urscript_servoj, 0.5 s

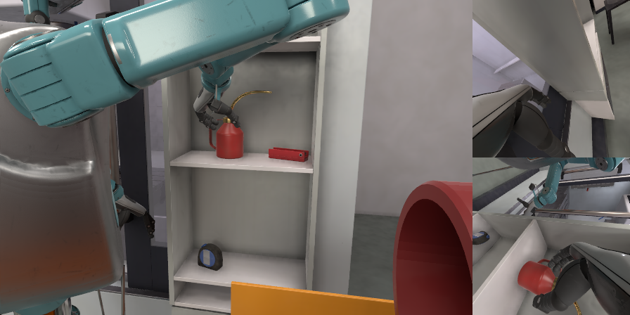R joints 118 34 -104 125 69 -33 -20, 434 16 435, 73 20 -66, -34 94 -9, 60, tips 15 9 124, 21 84 126, 5 84 125. L joints -33 25 -3 133 7 -63 21, 255 269 71, -10 0 -99, -99 0 10, 96, tips 15 12 123, 21 -106 124, 4 -106 125. Torso joints 387. Camera -2 -686 514, 55 81 -20, 83 -56 1
servoj([2.0625, 0.6009, -1.8166, 2.1741, 1.2047, -0.5718, -0.3414]) # right
rq_move(96) # right
set_thumb([0.015, 0.009, 0.124]) # right
set_index([0.021, 0.084, 0.126]) # right
set_middle([0.005, 0.084, 0.125]) # right
servoj([-0.5738, 0.4384, -0.0521, 2.3201, 0.1271, -1.0974, 0.3704]) # left
rq_move(0) # left
set_thumb([0.015, 0.012, 0.123]) # left
set_index([0.021, -0.106, 0.124]) # left
set_middle([0.004, -0.106, 0.125]) # left
set_torso([0.387])

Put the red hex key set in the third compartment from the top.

servoj([1.9842, 0.7153, -1.7540, 2.1085, 1.1897, -0.6930, 0.1768]) # right
rq_move(95) # right
servoj([-0.5738, 0.4386, -0.0517, 2.3221, 0.1270, -1.0993, 0.3706]) # left
